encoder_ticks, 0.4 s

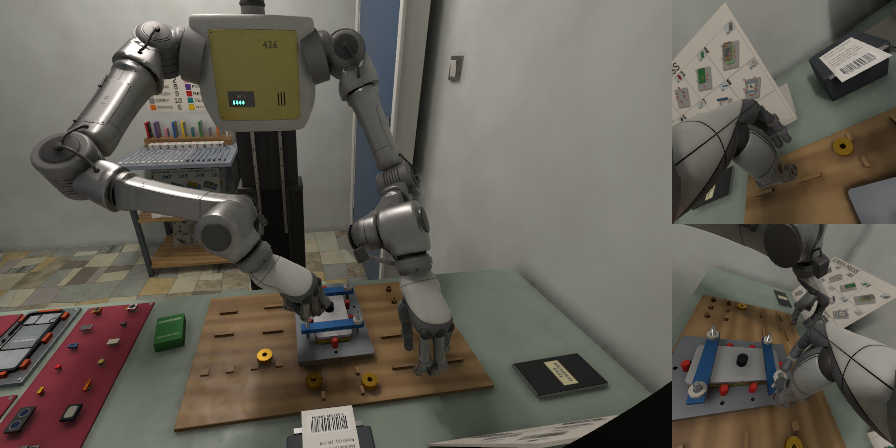R joints 53 28 -76 93 56 -39 21, 578 83 94, -15 14 -98, 50 87 5, 3, tips 17 37 123, 19 65 124, 7 48 71, -11 45 62. L joints 24 23 -26 87 6 -69 43, 694 268 75, 0 0 -100, -98 -17 0, 35, tips 14 -25 134, 25 -75 136, 7 -76 135, -11 -44 71. Torso joints 842. Base. Camera 1088 63 544, -88 14 -45, 15 99 1
2652,2361,1184,3112,2682,1601,2284,3,17,37,123,19,65,124,7,48,71,-11,45,62,2319,2311,1749,3041,2122,1258,2538,35,14,-25,134,25,-75,136,7,-76,135,-11,-44,71,842,0,0,2048

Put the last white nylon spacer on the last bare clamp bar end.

2649,2359,1183,3107,2681,1605,2281,0,17,41,121,19,60,121,7,48,70,-11,46,62,2319,2311,1749,3041,2122,1258,2538,35,14,-25,134,25,-76,136,7,-76,135,-11,-43,72,842,0,0,2048
